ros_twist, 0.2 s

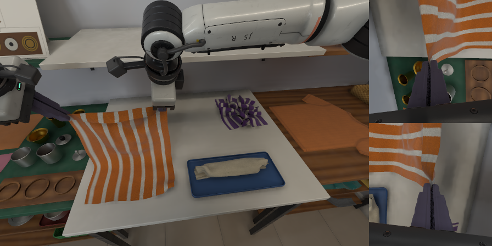R 528 -11 1067, 45 6 -89, 89 -7 45, 2. L 536 270 1066, 45 -7 -89, -89 0 -45, 3. Base. Head -10 45. Camera 150 -14 1366, 70 -12 -71, -17 -99 0

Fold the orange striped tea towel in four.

right_twist: {linear: {x: 0.064, y: -0.001, z: -0.074}, angular: {x: -0.06, y: -0.06, z: 0.00}}
right_gripper: {position: 0.000}
left_twist: {linear: {x: 0.065, y: -0.003, z: -0.073}, angular: {x: 0.02, y: -0.07, z: -0.01}}
left_gripper: {position: 0.000}
cmd_vel: {linear: {x: 0.000, y: 0.000}, angular: {z: 0.00}}
head: {pan: 0.00, tilt: 0.00}
